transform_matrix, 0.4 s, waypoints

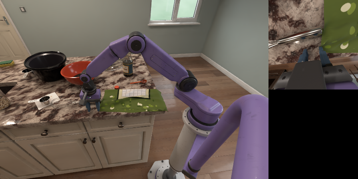R 499 247 15, 4 4 -100, -71 -70 -5, 40. Camera 33 472 524, 48 -62 -62, -79 -61 0
matrix: 0.705 -0.709 0.035 0.499 -0.710 -0.704 0.038 0.247 -0.002 -0.052 -0.999 0.015; gripper: 0.040

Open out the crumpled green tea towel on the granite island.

matrix: 0.704 -0.709 0.036 0.489 -0.710 -0.703 0.039 0.259 -0.002 -0.053 -0.999 0.013
